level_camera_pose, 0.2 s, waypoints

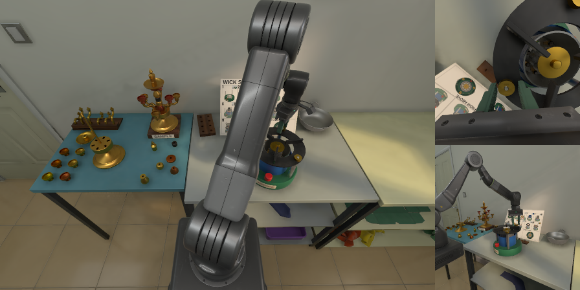R 287 603 643, 0 100 0, -65 0 -76, 38. Base. Head 0 48. Camera 1575, 0 75 67, 100 0 0
R572651411500600500435500424038 B500500500 E500500

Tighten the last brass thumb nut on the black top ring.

hold
